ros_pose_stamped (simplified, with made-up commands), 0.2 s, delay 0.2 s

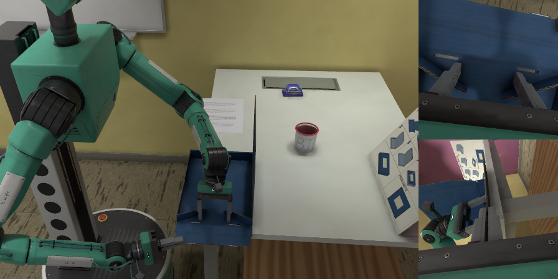R 403 -284 1, 94 35 0, 0 -1 -100, 2. L 509 -185 18, 0 -34 -94, -100 1 0, 86. Base. Camera 591 -1124 1030, -8 80 -59, 100 8 -2
right_pose: {position: {x: 0.4033, y: -0.2843, z: 0.0012}, orientation: {x: -0.582, y: 0.402, z: -0.406, w: 0.579}}
right_gripper: {position: 0.0021}
left_pose: {position: {x: 0.5088, y: -0.1846, z: 0.0178}, orientation: {x: 0.694, y: -0.699, z: 0.121, w: 0.123}}
left_gripper: {position: 0.0855}
base: {forward: 0.0000, left: 0.0000, turn_left: 0.000}

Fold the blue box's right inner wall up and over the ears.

right_pose: {position: {x: 0.4035, y: -0.2407, z: 0.0004}, orientation: {x: -0.583, y: 0.400, z: -0.409, w: 0.577}}
right_gripper: {position: 0.0005}
left_pose: {position: {x: 0.5097, y: -0.1406, z: 0.0129}, orientation: {x: 0.694, y: -0.698, z: 0.119, w: 0.128}}
left_gripper: {position: 0.0854}
